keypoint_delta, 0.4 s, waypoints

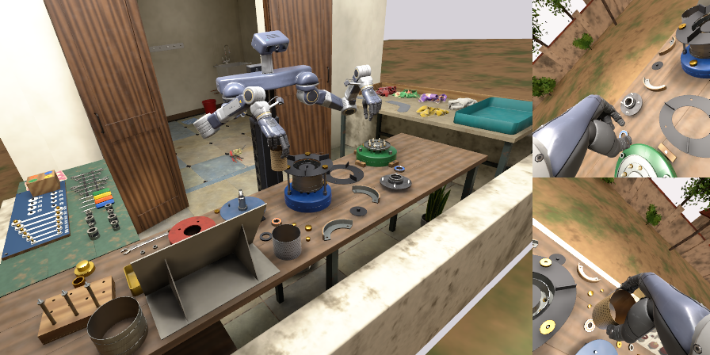R 6 462 1076, 0 100 0, 57 0 -82, 58, tips 15 9 124, 23 82 126, 6 83 125, -10 43 56, -22 42 51. L 482 495 1500, -1 100 0, -24 -1 97, 10, tips 15 -29 125, 15 -64 125, 7 -43 74, -10 -40 66, -21 -39 60. Base. Camera 782, -4 47 88, 100 9 0

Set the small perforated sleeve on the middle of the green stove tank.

R499500500510500487493499512t501516499i499492500m500493499r500499501l500500500 L500500500501500495498500504t500500500i500501500m500500500l500499499 B450595570
